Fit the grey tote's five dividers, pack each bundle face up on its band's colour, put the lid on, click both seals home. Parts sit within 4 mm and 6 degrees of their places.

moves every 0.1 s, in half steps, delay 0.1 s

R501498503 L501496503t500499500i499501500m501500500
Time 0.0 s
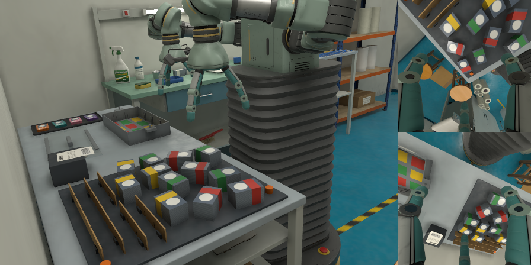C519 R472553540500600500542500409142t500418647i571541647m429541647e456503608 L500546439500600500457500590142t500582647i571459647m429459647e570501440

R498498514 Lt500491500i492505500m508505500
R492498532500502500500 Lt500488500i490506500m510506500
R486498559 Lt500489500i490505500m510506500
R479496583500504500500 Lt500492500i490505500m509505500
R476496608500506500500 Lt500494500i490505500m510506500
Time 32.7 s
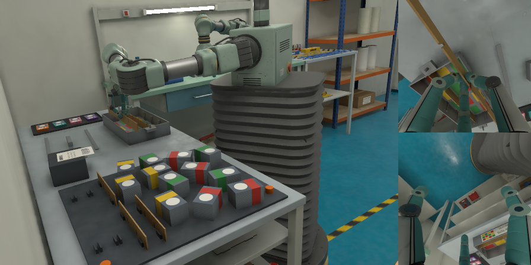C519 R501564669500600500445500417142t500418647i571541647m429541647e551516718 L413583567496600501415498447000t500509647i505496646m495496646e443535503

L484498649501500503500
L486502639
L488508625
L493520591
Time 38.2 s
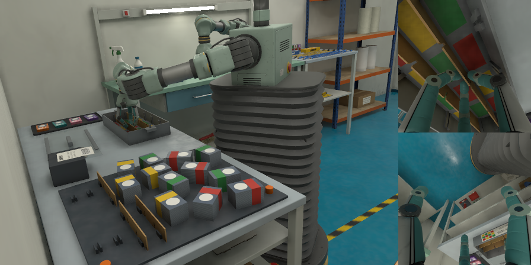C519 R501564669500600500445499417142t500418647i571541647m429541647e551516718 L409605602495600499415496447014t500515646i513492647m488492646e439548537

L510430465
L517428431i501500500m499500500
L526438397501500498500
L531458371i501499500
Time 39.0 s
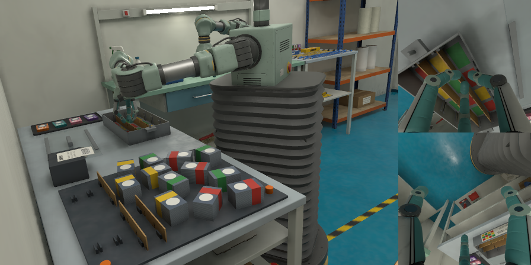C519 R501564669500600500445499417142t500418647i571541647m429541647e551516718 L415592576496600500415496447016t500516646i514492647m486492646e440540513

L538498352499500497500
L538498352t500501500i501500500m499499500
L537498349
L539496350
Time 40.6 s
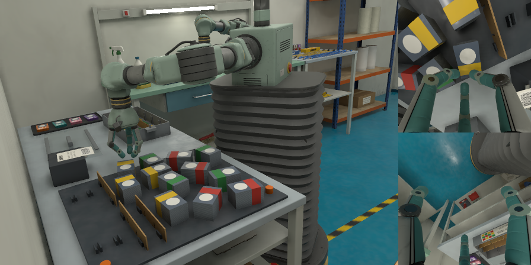C519 R501564669500600500445500417142t500418647i571541647m429541647e551516718 L434592484499600500415499447023t500519646i517490647m483490646e494522451

L538498352e569474484
L538496352e559482488
L538496352e546488491
L538496352e538488494
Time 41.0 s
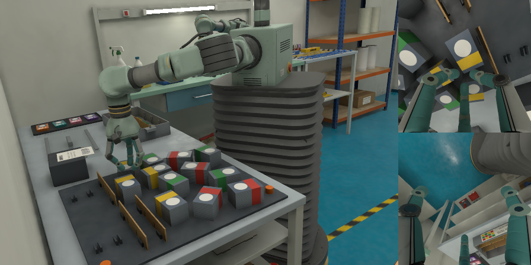C519 R501564669500600500445500417142t500418647i571541647m429541647e551516718 L439592461499600500415500447024t500520646i517490647m483490646e506517448

L538496352498500499500e529492496
L538496352
L538496352
L537500358
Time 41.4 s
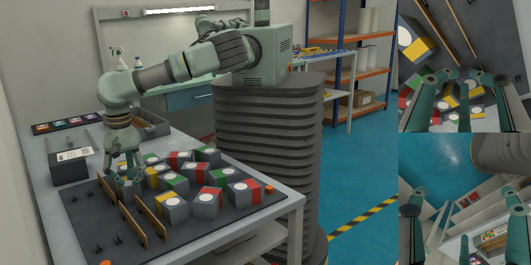C519 R501564669500600500445500417142t500418647i571541647m429541647e551516718 L444592438500600500415500447024t500520646i517490647m483490646e512515447

L535502368
L528512392
L520522423
L512526455
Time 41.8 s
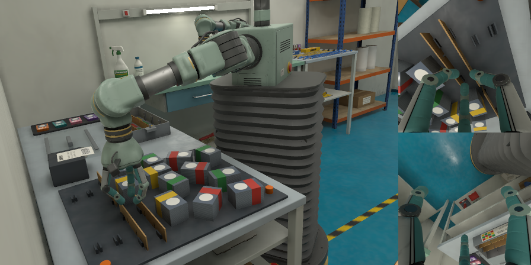C519 R501564669500600500445500417142t500418647i571541647m429541647e551516718 L448593418500600500415500447024t500520646i517490647m483490646e511516447

hold
hold
hold
hold
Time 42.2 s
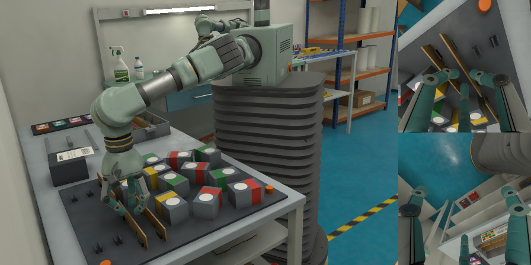C519 R501564669500600500445500417142t500418647i571541647m429541647e551516718 L449596414500600500415500448024t500520646i517490647m483490646e509518447

hold
hold
hold
L503498503
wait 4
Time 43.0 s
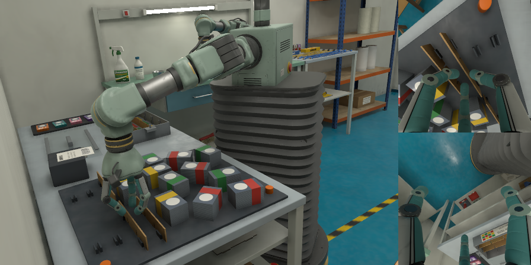C519 R501564669500600500445500417142t500418647i571541647m429541647e551516718 L449596415500600500415500448024t500520646i517490647m483490646e509518447

L502504501
L503512499501502498500
L502522501
L502530501
L504532502
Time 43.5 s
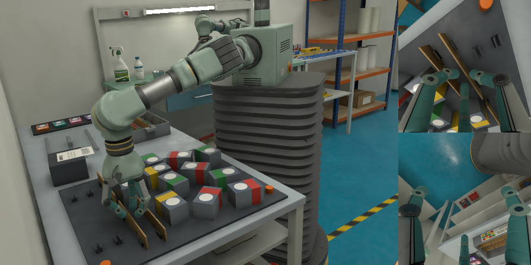C519 R501564669500600500445500417142t500418647i571541647m429541647e551516718 L449599415500600500414500448024t500520646i517490647m483490646e508519447

L504530502t500497500i496502500m503502500e496520500
L504522500t500496500i495503500m504502500
L502512501t500496500m504502500
L502504501t500496500i495503499m504502500
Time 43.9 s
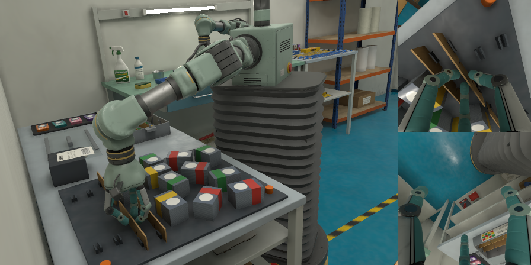C519 R501564669500600500445500417142t500418647i571541647m429541647e551516718 L449603415501600500414501448017t500517646i514492647m485491647e507522447

L502500501t500496501i495503500m504503500
Lt500496500m504503500
Lt500495500i496502500m504503500
Lt500495500i495503500m504502500
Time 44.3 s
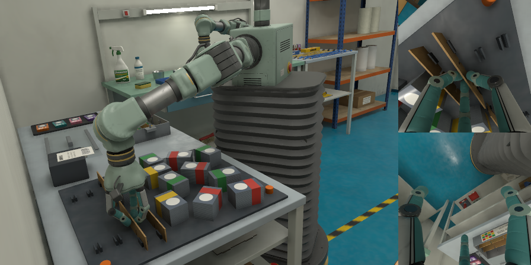C519 R501564669500600500445500417142t500418647i571541647m429541647e551516718 L449604415501600500414501448007t500512647i509494647m490494647e507522447

Lt500501500i499501500m505503500
Lt500501499m505503499
Lt500494497i494504496m504503497
Lt500485494i485509491m511507492
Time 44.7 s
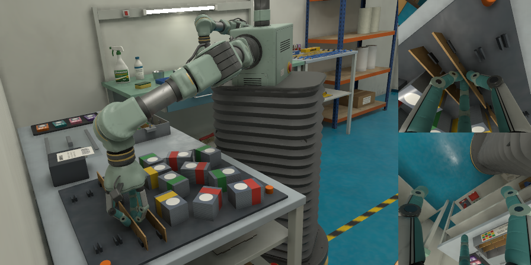C519 R501564669500600500445500417142t500418647i571541647m429541647e551516718 L449604415501600500414501448004t500512647i508495647m493496647e507522447

Lt500480490i478513485m518511486
Lt500480489i478515483m520513484
hold
L502494501m521513484
L504478502t500482489
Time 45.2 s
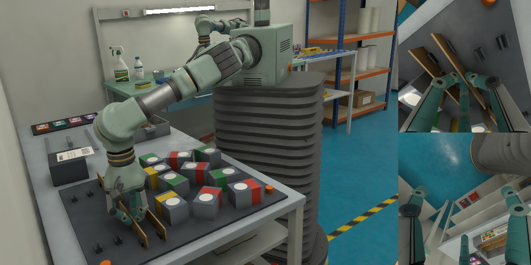C519 R501564669500600500445500417142t500418647i571541647m429541647e551516718 L449604415501600500414501448000t500509647i505496646m494495646e507522447

L504460502
L503440503
L501426512500504500500
L497418534502510501500
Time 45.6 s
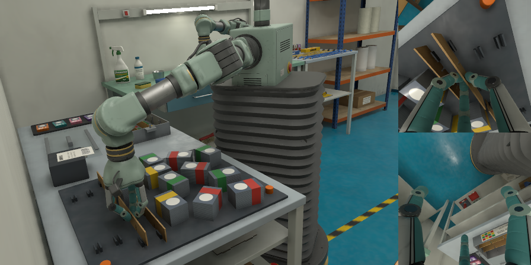C519 R501564669500600500445500417142t500418647i571541647m429541647e551516718 L449600415501600500414500448000t500509646i505496646m494495646e508520447

L493416563502516501500
L487424595502522501500e532462502
L484438620500526500500i480516483e528468502
L482456635500530500500e517480501
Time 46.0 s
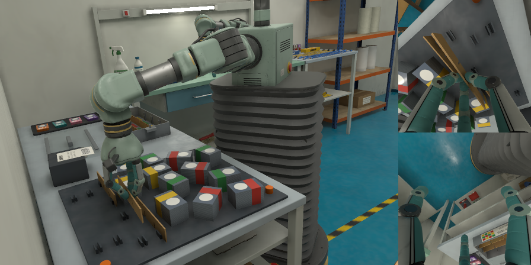C519 R501564669500600500445500417142t500418647i571541647m429541647e551516718 L448588422500600501411501454000t500509646i505496646m494495646e512514447

L480470643502532501500
L479482645502534501500i478514483
L480490647502536501500
L480494647502538501500
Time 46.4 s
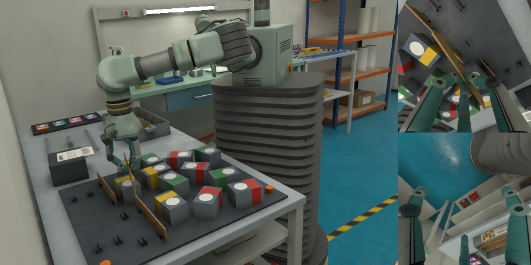C519 R501564669500600500445500417142t500418647i571541647m429541647e551516718 L445583443500600501405500469000t500509646i505496646m494496646e514511447

L479496649502538501500
L480496647502540501500e451518506
L479498649504540500500e439526509
L478498646504542500500e429536511
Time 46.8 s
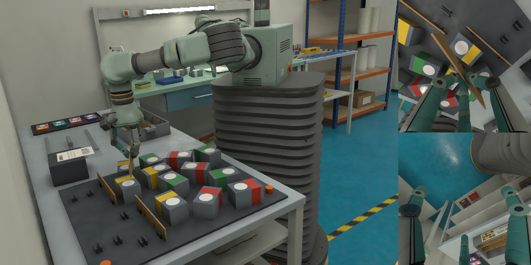C519 R501564669500600500445500417142t500418647i571541647m429541647e551516718 L442582465500600501401500489000t500509646i505495646m494495646e509511448

L478498646503542499500
L478496646502542501500
L480496647502542501500
L480498647502544501500
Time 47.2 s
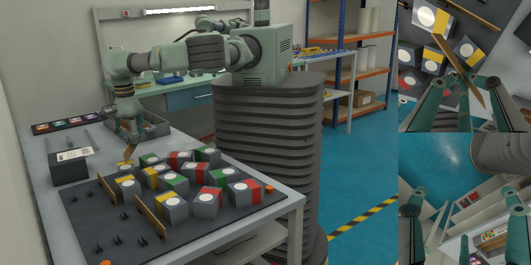C519 R501564669500600500445500417142t500418647i571541647m429541647e551516718 L439582488501600502401501511000t500509646i505495646m494495646e498517450

L480498647503544499500
L480498647503544499500
L480496647503542499500
L478496646502542501500
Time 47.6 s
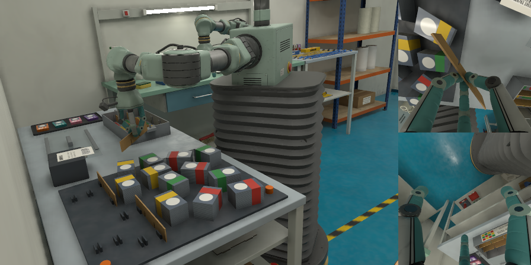C519 R501564669500600500445500417142t500418647i571541647m429541647e551516718 L436583511502600502406501534000t500509646i505495646m494495646e482526457

L479496649502542501500
L479496649502540501500
L479496649503540499500
L480496647503538499500
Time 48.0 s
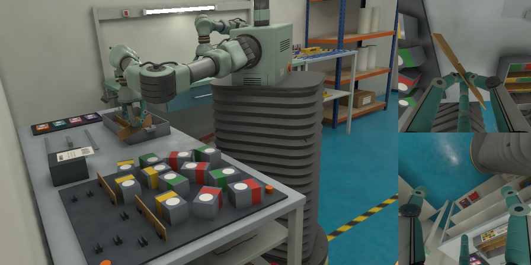C519 R501564669500600500445500417142t500418647i571541647m429541647e551516718 L432583533502600503416500554000t500509646i505495646m494495646e465537471

L478496646503538499500
L480496647502536501500
L478496646502534501500
L480496647500532500500
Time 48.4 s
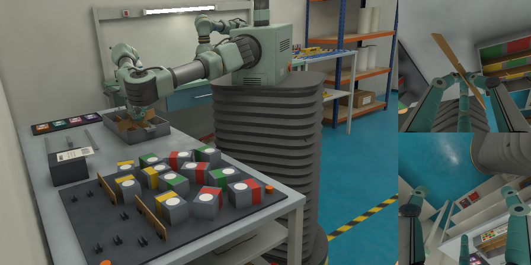C519 R501564669500600500445500417142t500418647i571541647m429541647e551516718 L429582556504600504428500569000t500509646i505495646m494495646e450541490

L479498645500530500500
L481502637500528500500
L484508620502524501500
L487520589502516501500
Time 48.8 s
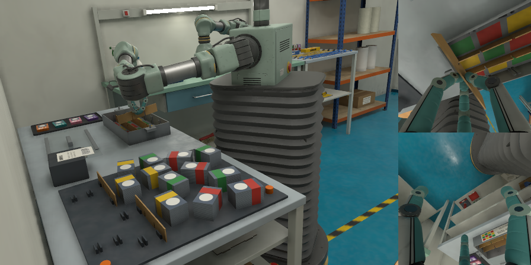C519 R501564669500600500445500417142t500418647i571541647m429541647e551516718 L426583578505600503441501580000t500509646i505495646m494495646e441541511

L494528557502510501500
L498524528
hold
hold
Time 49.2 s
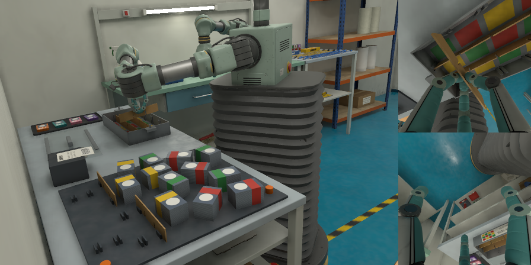C519 R501564669500600500445499417142t500418647i571541647m429541647e551516718 L424586590505600503447501585000t500509646i505495646m494495646e439543522

hold
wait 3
L502498496
hold
hold
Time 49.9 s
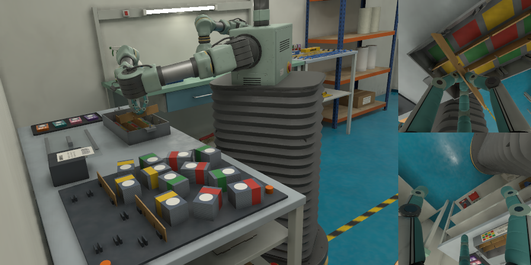C519 R501564669500600500445499417142t500418647i571541647m429541647e551516718 L424587590505600503447500585000t500509646i505495646m494495646e439543522

L501498498
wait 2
L503508499499502502500
L503518497500502504500
L503524497
